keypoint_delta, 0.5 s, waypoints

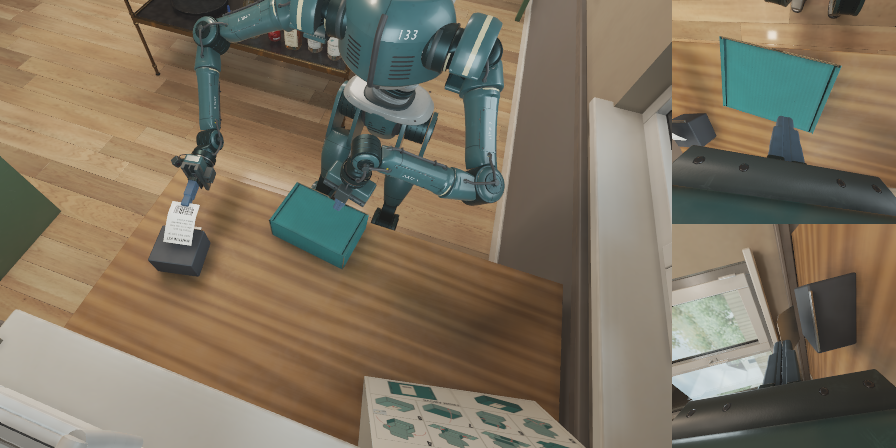R -368 850 556, -16 11 -98, 2 99 11, 0. L 41 785 518, -22 97 2, 86 21 -47, 0. Base. Camera 1722, 4 86 51, 100 -4 0

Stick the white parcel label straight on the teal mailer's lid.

R716465515456495510457504511 L500500500504501498496499502 B500500500
